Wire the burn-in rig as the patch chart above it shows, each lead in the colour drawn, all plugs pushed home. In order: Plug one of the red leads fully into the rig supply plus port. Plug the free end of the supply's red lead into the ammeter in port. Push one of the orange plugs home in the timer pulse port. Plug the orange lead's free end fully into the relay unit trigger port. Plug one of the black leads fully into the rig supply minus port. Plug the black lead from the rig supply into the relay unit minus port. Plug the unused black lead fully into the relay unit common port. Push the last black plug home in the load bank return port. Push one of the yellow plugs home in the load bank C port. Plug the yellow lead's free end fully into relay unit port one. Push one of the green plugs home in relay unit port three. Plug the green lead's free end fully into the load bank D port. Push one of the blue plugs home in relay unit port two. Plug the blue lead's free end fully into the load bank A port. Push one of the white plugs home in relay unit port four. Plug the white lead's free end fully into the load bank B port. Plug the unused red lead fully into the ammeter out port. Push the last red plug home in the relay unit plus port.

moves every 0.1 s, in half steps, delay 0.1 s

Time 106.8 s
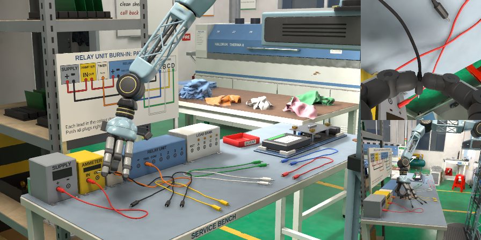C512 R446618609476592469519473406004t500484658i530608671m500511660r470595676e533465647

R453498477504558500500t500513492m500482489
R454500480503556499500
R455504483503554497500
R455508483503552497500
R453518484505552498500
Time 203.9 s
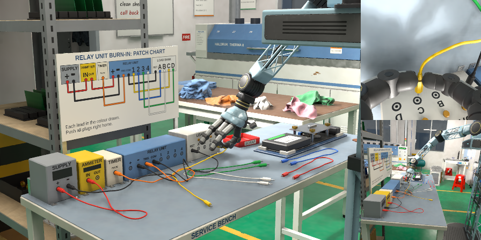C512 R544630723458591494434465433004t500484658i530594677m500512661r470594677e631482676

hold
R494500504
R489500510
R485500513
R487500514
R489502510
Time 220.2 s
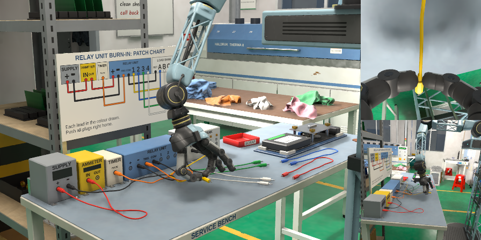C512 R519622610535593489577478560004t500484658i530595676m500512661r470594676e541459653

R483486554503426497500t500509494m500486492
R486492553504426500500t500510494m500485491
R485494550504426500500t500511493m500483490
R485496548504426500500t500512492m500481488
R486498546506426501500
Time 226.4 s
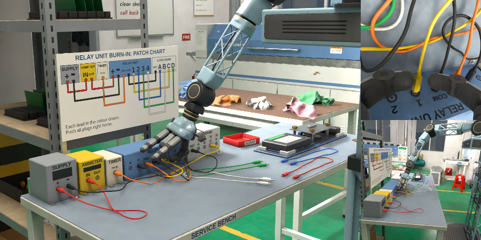C512 R490630678455589491443464427017t500479658i530622660m500519660r470624658e583472673

R497508497499494502500
R497512497499492502500
R496512498499494502500
R498506499
hold
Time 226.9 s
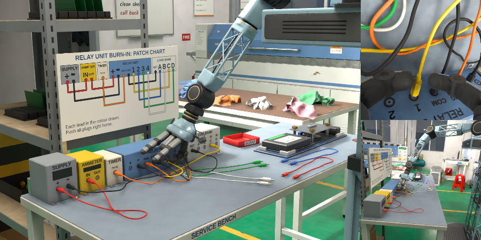C512 R489632678454588488447462424017t500479658i530622660m500519660r470624658e586477674

hold
Rt500504500i500503497m500496500
Rt500505500m500495500
Rt500505500m500495500
Rt500504500m500495500
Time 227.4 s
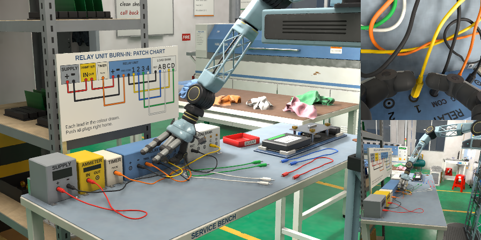C512 R489632678454588488447462424010t500482658i530621660m500515660r470624658e586477674

Rt500499500m500495500
Rm500498500
Rt500506496i500502498m500490494r500499501
Rt500513493i500499501m500482488r500496504
Rt500518489i500495504m500475482r500492507
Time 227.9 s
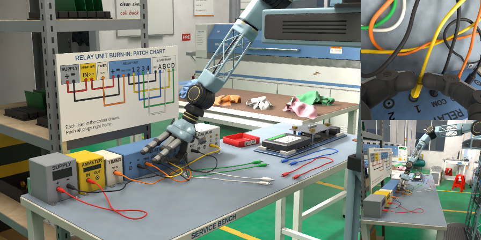C512 R489632678454588488447462424003t500484657i530620661m500510659r470623658e586477674

Rt500517490i500493506m500476483r500491507
Ri500492506r500492506
Ri500493505r500492506
Rt500517490m500475483r500492505
Ri500499501
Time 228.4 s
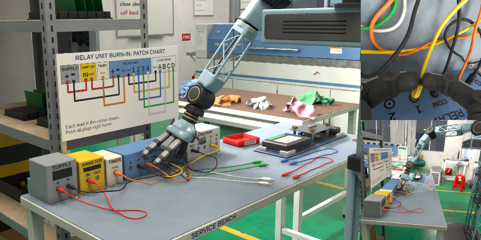C512 R489632678454588488447462424002t500485658i530608670m500510659r470611668e586477674

R498498504
R498498505m500474482r500495503
R494496508502498501500t500517489r500493504
R493496512
R489496515
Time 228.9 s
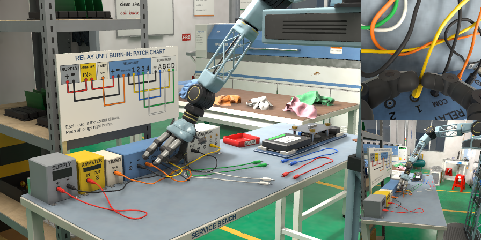C512 R489632678454588488447462424001t500485658i530608670m500510660r470601674e586478674

R487494519
R487494519
hold
hold
hold
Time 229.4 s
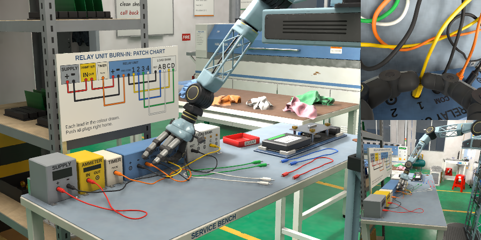C512 R488632679454588488448462424001t500486658i530608670m500510660r470599675e586478674

R495496507t500515490i500501499m500477484r500501499
R498496505t500505495i500508494m500490492r500511493
R498496504t500495499i500509493m500505498r500520487
R499496502t500491500i500511492m500511500r500522485
R502498501t500490501i500511491m500512501r500515488
R505500498
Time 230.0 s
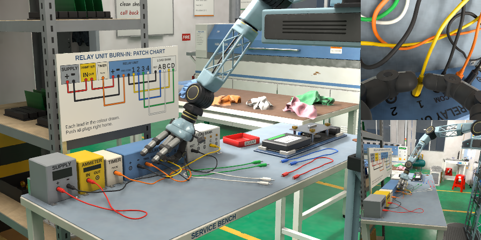C512 R488632680454588488448462424009t500482657i530617664m500514658r470617663e586478674

R511492496t500497501m500503501
R518480495500502500500r500503497
R542462490500516500500t500501500m500499500r500503497
R566450485500534500500r500503497
R586450479501554498500r500503497
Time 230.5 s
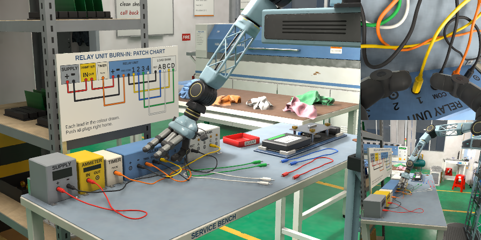C512 R492628678454588490445462426023t500476658i530624657m500522660r470619662e588472675

R596462475502566495500r500507494
R597476484503572493500r500507494e430410469
R595484498504574491500r500508493e437434470
R592490510502576490500r500503497
R587492516502576490500
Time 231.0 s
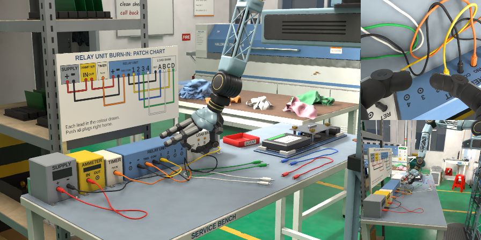C512 R515619675458589517412465466022t500476658i530625657m500522660r470624658e578447670

R580496516500574489500
R579500519500574489500e448482475
R579500524499574488500e453486477
R578502526499574488500e457488479
R579502528496574489500e461488480
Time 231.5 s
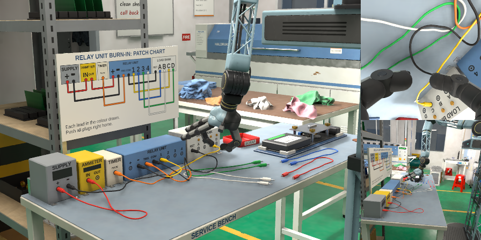C512 R538618681483592536408472527022t500476658i530625657m500522660r470625657e569441665

R582506527496574489500e462492481
R589508530495576491500
R594514530494574493500
R597528532495568496500
R596540529497558497500e511538516
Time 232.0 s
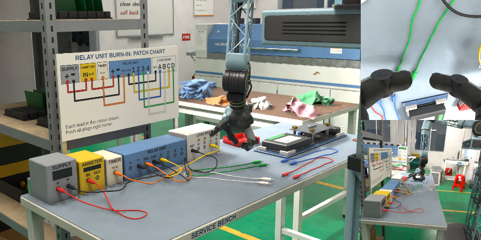C512 R561619688513593534442479579022t500476658i530625657m500522660r470625656e564440663

R573542519499538497500e520542520
R541532511e520530515
R513518501500502500500e508520508
Re501508503
hold
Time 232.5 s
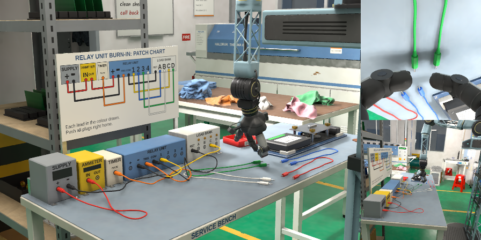C512 R576627692523593528467481592022t500476658i530625657m500522660r470625656e567447666

hold
hold
R501514503
R505530504t500502500m500498500
R507546505500498500500t500501499m500498499r500499501
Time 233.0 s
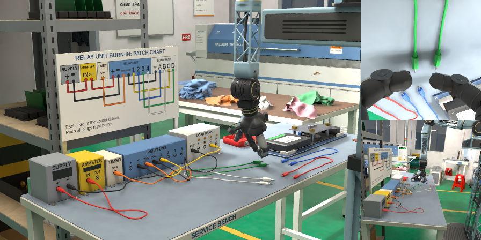C512 R576627692523593528467481592022t500476658i530625657m500522660r470625656e567448666

R505550504t500505498i500497502m500492497r500495504
R503546503t500499500i500500499m500499500r500500501
R502536501t500503499i500499501m500495498r500498502
R499522502t500499501i500502498m500502502r500503498
R501516498t500500501i500501499
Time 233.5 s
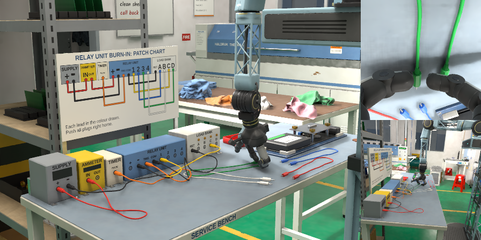C512 R577639694523593528466481592015t500479657i530624658m500517659r470623658e567459668

Rt500500501
hold
Rt500501501m500498500
Rt500504501m500495500
Rm500495500
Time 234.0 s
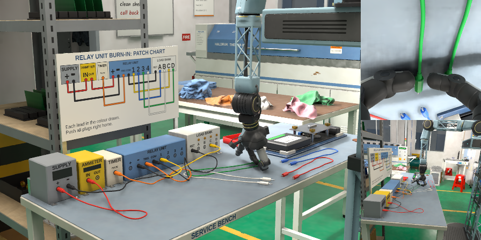C512 R577640693523593528466481592014t500480657i530620661m500517660r470625657e567461668

Rt500503501m500495500
R499502502t500503501m500495500
Rt500503501m500495500
Rt500501499i500504497m500495497r500498501
Ri500502498r500497503
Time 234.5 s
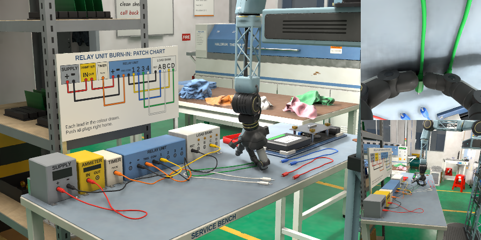C512 R577640693523593528466481592005t500484658i530620661m500513661r470625657e567461668

Ri500501499r500495504
Ri500498501r500493505
R500500500t500503499i500495504m500494497r500496503
R500492500t500504499i500494505m500493497r500501499
R500484500502500501500i500493505m500492496r500504497e512488503
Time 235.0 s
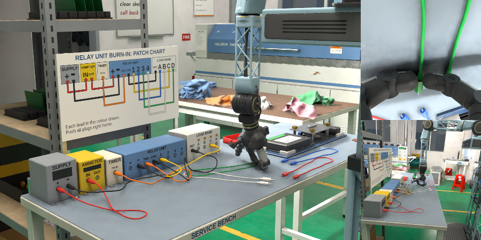C512 R577640693523593528466481592005t500484657i530618662m500512660r470614666e567461668

R500472500507500503500t500505498i500494504m500492496r500503498e529478508
R501464498511500505500t500506497i500493505m500491496r500499500e543476512
R500462500513500506500i500492505r500496503e541474511
R499468502511500505500i500492505m500490495r500495504e535478509
R500478500507500503500t500508496i500492505m500489494r500493505e520488504
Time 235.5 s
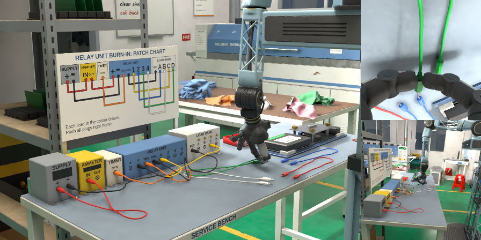C512 R577633693520592535466473590005t500484658i530607670m500511661r470613667e574455670

R500488500t500506496i500492504m500492495r500496503e506494501
R500494500e504496500
Ri500496502
Ri500496502
hold
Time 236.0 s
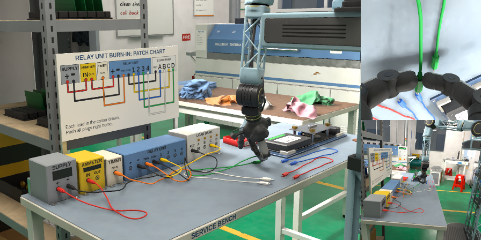C512 R577630694519591537467471590005t500484658i530598675m500512660r470608670e577453670

hold
R502482501
R502460501500494500500
R483430499500472500500t500507496m500491495
R458416497500448500500t500506497e511418485
R430428495502434501500t500507496m500490495e510432487
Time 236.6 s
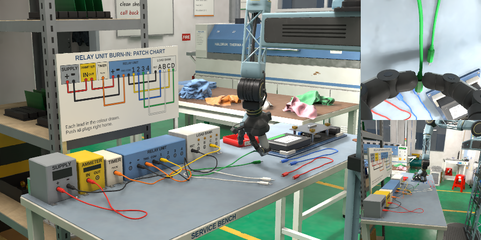C512 R576623694516591538460471587005t500484658i530595676m500512660r470608670e578446669

R414456491501428503500t500508495m500488493e508462492
R406482489500426504500t500510494m500486492e512486499
R409492488498426504500m500484491e516496503
R415500489498428504500t500512493m500483490
R417502490498426505500t500512492m500482489
